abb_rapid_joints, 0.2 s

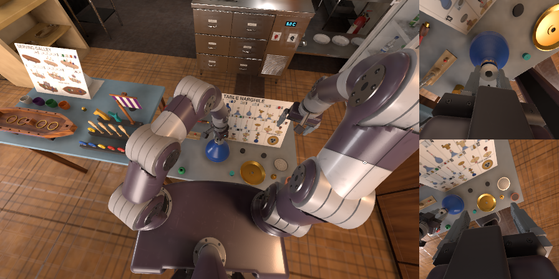R joints 22 4 16 116 0 36 -1, 378 -318 396, 13 -5 -99, -36 -93 0, 94. L joints -30 45 25 82 0 27 -30, 432 -30 181, 0 0 -100, -87 -50 0, 38. Torso joints 772. Base. Camera 8 1 930, 49 2 -87, 4 -100 0
T_ROB_R: MoveAbsJ [22.2,4.1,16.0,116.3,0.4,35.5,-1.0], vmax, fine, tool0;
T_ROB_R: g_MoveTo 94.0;
T_ROB_L: MoveAbsJ [-30.3,45.1,25.0,82.5,0.4,27.3,-30.1], vmax, fine, tool0;
T_ROB_L: g_MoveTo 38.4;
Set_torso [772.0];
Set_base [0.0,0.0,0.0];

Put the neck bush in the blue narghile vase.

T_ROB_L: MoveAbsJ [-30.3,45.8,25.2,82.0,0.4,26.7,-30.1], vmax, fine, tool0;
T_ROB_L: g_MoveTo 28.7;
Set_base [0.2,0.1,0.0];
